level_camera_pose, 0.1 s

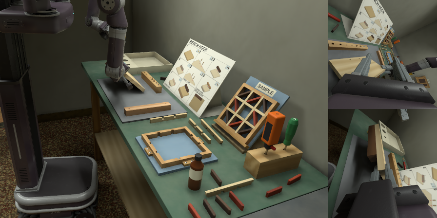R -176 506 1366, 3 39 92, 62 -73 28, 18. L -209 385 1555, 79 26 -56, -23 -72 -65, 60. Base. Camera 637, 3 45 89, 100 -6 0
R456627592503539592562427528018 L448596639579526444477428435060 B500500500

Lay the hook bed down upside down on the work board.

R452630590507534594550418526000 L448597640574532441471436428060
